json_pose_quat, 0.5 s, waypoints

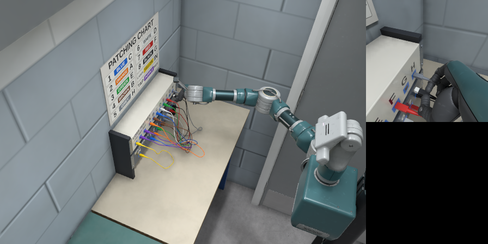R 748 -381 212, 56 2 -83, 4 -100 0, 0, tips 19 36 106, 18 56 108, 7 45 63, -10 43 56, -22 42 51. Base. Camera 273 778 1345, 25 -65 -72, -92 -39 4
{"arm": {"position": [0.748, -0.381, 0.212], "rotation": [0.008, -0.957, -0.017, -0.291], "gripper": 0.000, "thumb": [0.019, 0.036, 0.106], "index": [0.018, 0.056, 0.108], "middle": [0.007, 0.045, 0.063], "ring": [-0.010, 0.043, 0.056], "little": [-0.022, 0.042, 0.051]}, "base": [0.000, 0.000, 0.000]}

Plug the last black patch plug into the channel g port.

{"arm": {"position": [0.748, -0.382, 0.213], "rotation": [0.006, -0.956, -0.018, -0.293], "thumb": [0.019, 0.042, 0.103], "index": [0.020, 0.050, 0.105], "ring": [-0.010, 0.044, 0.055], "little": [-0.021, 0.042, 0.051]}}
